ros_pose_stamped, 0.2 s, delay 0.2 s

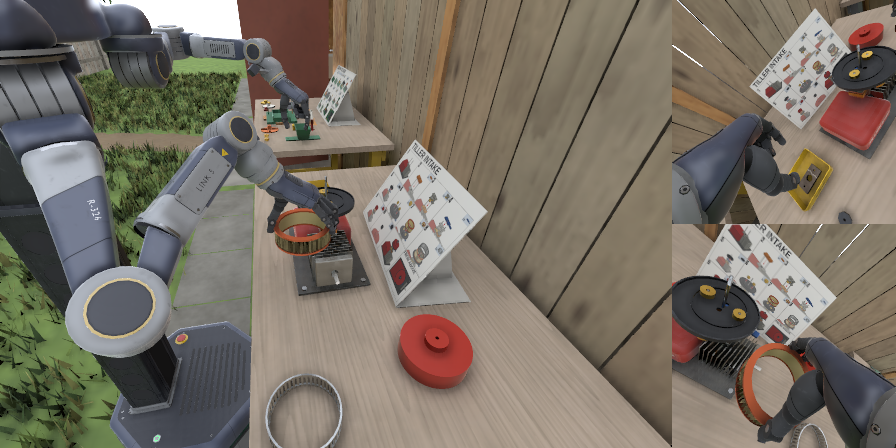R 422 -149 237, 0 0 -100, 100 1 0, 96, tips 16 -20 119, 21 115 119, 4 112 122, -13 107 121, -28 104 102. L 459 310 323, 0 0 -100, -91 41 0, 30, tips 15 -16 125, 15 -78 125, 7 -44 74, -10 -40 66, -21 -39 60. Base. Camera 380 -688 606, 18 81 -56, 98 -20 1
right_pose: {position: {x: 0.4223, y: -0.1494, z: 0.2369}, orientation: {x: -0.703, y: -0.711, z: 0.000, w: 0.003}}
right_gripper: {position: 0.0960}
right_thumb: {thumb_x: 0.0158, thumb_y: -0.0199, thumb_z: 0.1192}
right_index: {index_x: 0.0212, index_y: 0.1148, index_z: 0.1194}
right_middle: {middle_x: 0.0041, middle_y: 0.1125, middle_z: 0.1220}
right_ring: {ring_x: -0.0126, ring_y: 0.1071, ring_z: 0.1214}
right_little: {little_x: -0.0279, little_y: 0.1044, little_z: 0.1021}
left_pose: {position: {x: 0.4588, y: 0.3104, z: 0.3229}, orientation: {x: 0.541, y: -0.841, z: 0.000, w: 0.000}}
left_gripper: {position: 0.0303}
left_thumb: {thumb_x: 0.0148, thumb_y: -0.0156, thumb_z: 0.1247}
left_index: {index_x: 0.0150, index_y: -0.0782, index_z: 0.1254}
left_middle: {middle_x: 0.0065, middle_y: -0.0437, middle_z: 0.0739}
left_ring: {ring_x: -0.0102, ring_y: -0.0402, ring_z: 0.0663}
left_little: {little_x: -0.0210, little_y: -0.0387, little_z: 0.0595}
base: {forward: 0.0000, left: 0.0000, turn_left: 0.000}

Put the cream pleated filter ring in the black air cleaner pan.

right_pose: {position: {x: 0.4542, y: -0.0867, z: 0.3065}, orientation: {x: -0.703, y: -0.711, z: 0.000, w: 0.002}}
right_thumb: {thumb_x: 0.0122, thumb_y: -0.0009, thumb_z: 0.1233}
right_index: {index_x: 0.0202, index_y: 0.0958, index_z: 0.1255}
right_middle: {middle_x: 0.0045, middle_y: 0.1028, middle_z: 0.1239}
right_ring: {ring_x: -0.0118, ring_y: 0.1027, ring_z: 0.1226}
right_little: {little_x: -0.0279, little_y: 0.1049, little_z: 0.1016}
left_pose: {position: {x: 0.4586, y: 0.3104, z: 0.3227}, orientation: {x: 0.541, y: -0.841, z: 0.001, w: 0.000}}
left_gripper: {position: 0.0301}
left_thumb: {thumb_x: 0.0148, thumb_y: -0.0156, thumb_z: 0.1248}
left_index: {index_x: 0.0150, index_y: -0.0777, index_z: 0.1256}
left_middle: {middle_x: 0.0066, middle_y: -0.0439, middle_z: 0.0736}
left_ring: {ring_x: -0.0103, ring_y: -0.0403, ring_z: 0.0662}
left_little: {little_x: -0.0209, little_y: -0.0392, little_z: 0.0593}
base: {forward: 0.0000, left: -0.0001, turn_left: 0.000}
